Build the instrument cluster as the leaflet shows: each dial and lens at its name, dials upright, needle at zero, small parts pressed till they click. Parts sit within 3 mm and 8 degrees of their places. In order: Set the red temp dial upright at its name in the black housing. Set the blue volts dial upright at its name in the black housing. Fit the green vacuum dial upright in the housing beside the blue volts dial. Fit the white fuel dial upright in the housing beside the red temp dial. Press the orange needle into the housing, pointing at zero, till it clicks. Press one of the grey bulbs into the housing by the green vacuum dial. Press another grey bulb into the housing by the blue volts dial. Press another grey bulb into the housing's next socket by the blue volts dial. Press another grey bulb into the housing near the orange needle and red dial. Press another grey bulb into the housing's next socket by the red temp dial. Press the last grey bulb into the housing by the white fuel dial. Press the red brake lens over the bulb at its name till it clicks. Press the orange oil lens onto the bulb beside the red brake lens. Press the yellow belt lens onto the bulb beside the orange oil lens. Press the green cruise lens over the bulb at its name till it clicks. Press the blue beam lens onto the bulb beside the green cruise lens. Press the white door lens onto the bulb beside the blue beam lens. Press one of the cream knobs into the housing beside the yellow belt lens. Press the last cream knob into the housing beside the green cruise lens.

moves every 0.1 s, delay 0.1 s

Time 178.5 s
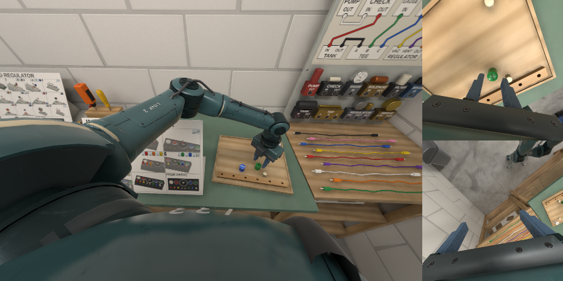C547 R638535230500600500415500552110e607499165 L553630340499600500558500419036e483550335 E531547

L499508500
L499515500501500499500
L499516500
L500511500
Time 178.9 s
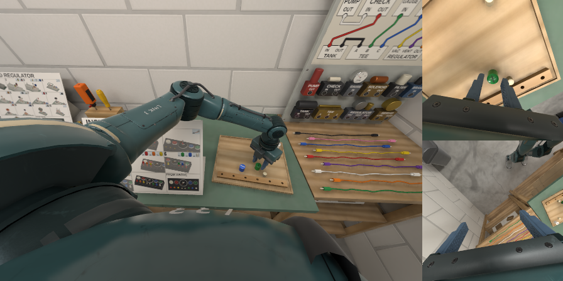C547 R638535230500600500415500552110e607499165 L553634340500600500558500419036e483552334 E531547

L500507500
L500504500500500500464
hold
hold
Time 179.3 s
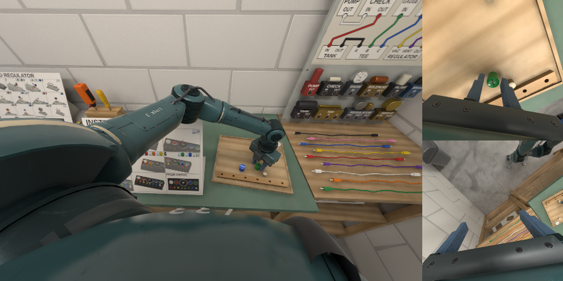C547 R638535230500600500415500552110e607499165 L553637340500600500558500419030e484554334 E531547

hold
L500497500
L500486500
L500474501500499500500
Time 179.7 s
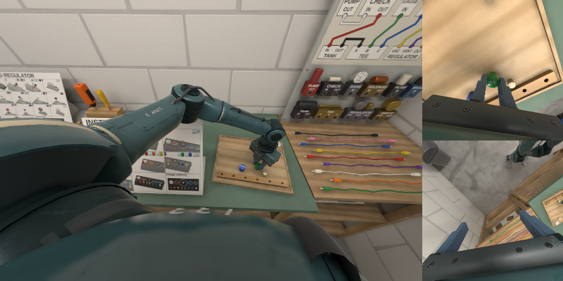C547 R638535230500600500415500552110e607499165 L553636340500600500558500419024e483554334 E531547

L496467505500493500500
L489467510500487500500e485479509
L478470518499482500500e476478511
L468473525499479500500
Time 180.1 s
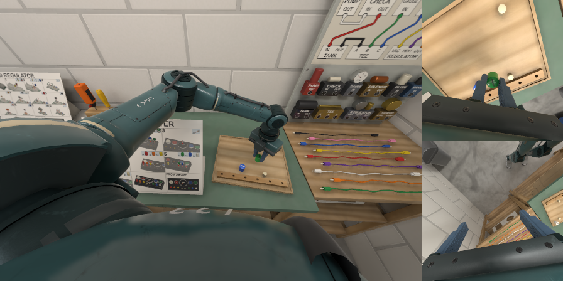C547 R638535230500600500415500552110e607498165 L550622343501600501568500427024e479546337 E531547

L460478529499478500500
L457484528499478501500
L455488527500478501500
L454491527500478500500e460491503
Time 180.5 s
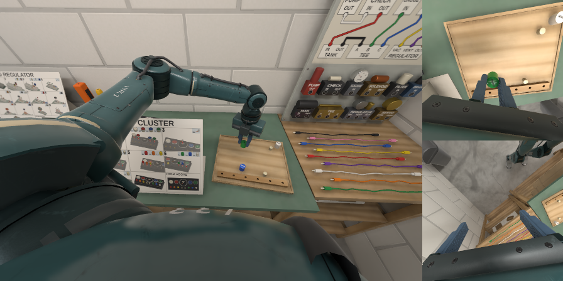C547 R638534230500600500415500552110e607498165 L533613354500600500588499453024e463540341 E531547

L453493525500478500500
L451495523500478500500
L450496522500478501500
L450497521499478501500
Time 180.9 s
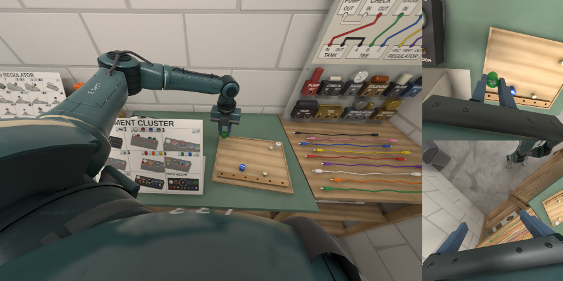C547 R638535230500600500415500552110e607499165 L512610365501600500599499484024e445537341 E531547

L450498519500478500500e463496491
L449499517500478500500e464497490
L448500516500478500500e466498488
L448502514500478501500
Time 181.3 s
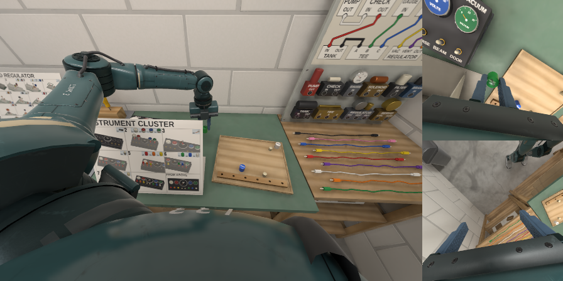C547 R638536230500600500415500552110e607499165 L491610373501600500599499516024e429537337 E531547

L448502513500478501500
L447503511500479500500
L446504509500478500500
L447506507500478500500
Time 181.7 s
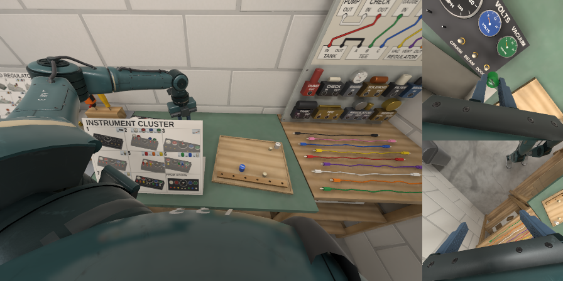C547 R638536230500600500415500552110e607499165 L468611378501600500588499547024e415538331 E531547

L451509505500480501500
L455511503500481501500
L466514501500484501500
L477515500500488500500
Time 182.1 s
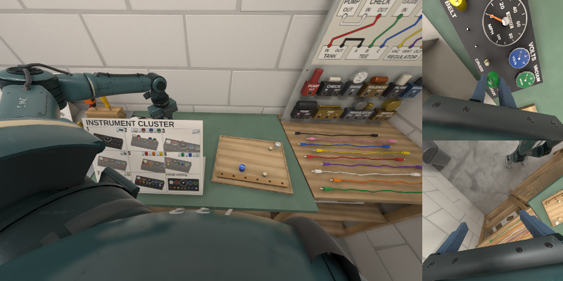C547 R638536230500600500415500552110e607499165 L448615379501600500570499571024e404539323 E531547

L489511500500494500500
hold
hold
hold
hold
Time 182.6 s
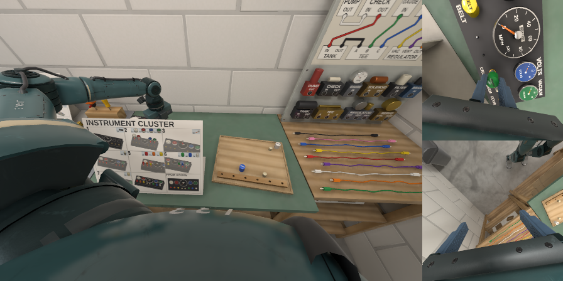C547 R638536230500600500415500552110e607499165 L444619379501600500565500576024e402540321 E531547

hold
hold
L501500500
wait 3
L499503499
L499507499
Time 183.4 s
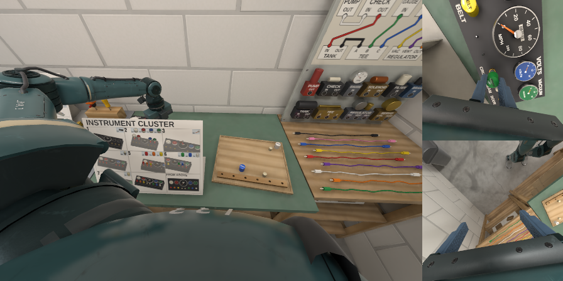C547 R638536230500600500415500552110e607499165 L444619379501600500565500576024e402540322 E531547

L499512500
L500515500e504499504
L500514500
L500511500
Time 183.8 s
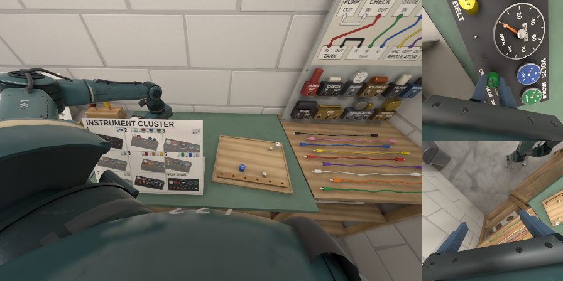C547 R638536230500600500415500552110e607499165 L444624379501600500565500576024e404540322 E531547

hold
L500502500
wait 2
L500506500
L500511500
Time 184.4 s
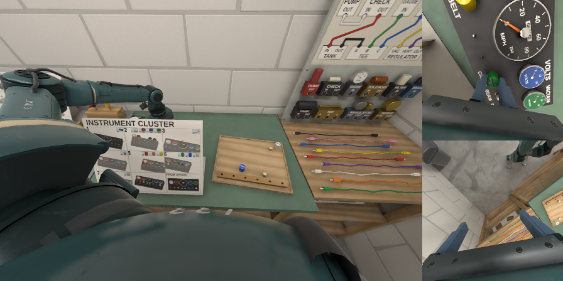C547 R638536230500600500415500552110e607499165 L444627379501600500565499576024e404541323 E531547

L499514500
L499517500
L499518499
hold
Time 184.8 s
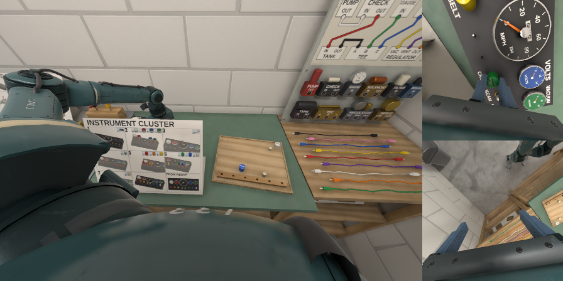C547 R638536230500600501415499552110e607499166 L444627381501600501565499576024e405541325 E531547

L499512499
L499505499
L499501500
L499497500
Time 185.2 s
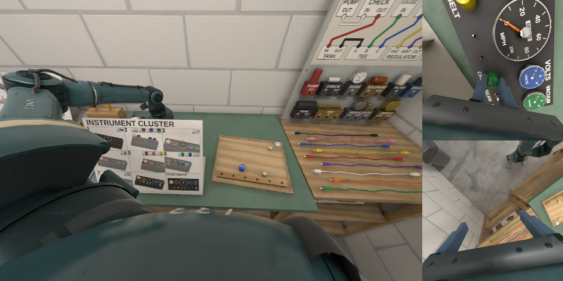C547 R638536230500600500415500552110e607499165 L444627380501600501565499576024e404541324 E531547

L500496500
hold
hold
L500496500500500500510
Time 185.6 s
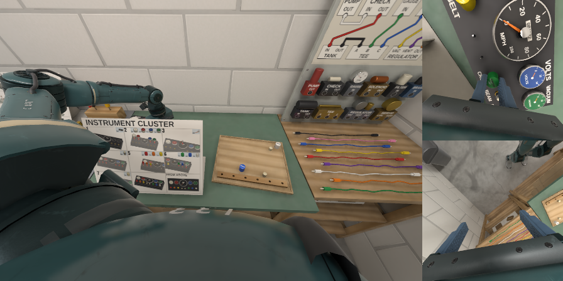C547 R638535230500600500415500552110e607499165 L444627379501600500565499576024e404541323 E531547

L500496500500500500508
hold
hold
L500499500
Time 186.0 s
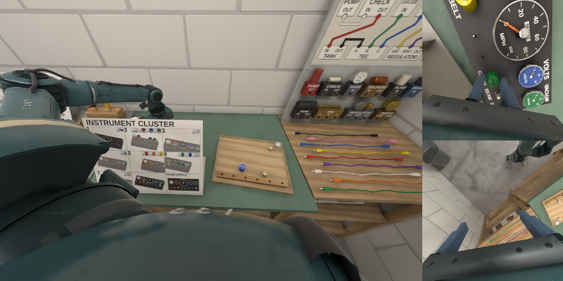C547 R638536230500600500415500552110e607499165 L444626380501600501565499576032e404541323 E531547

L500488500
L500479499
L500484499
hold
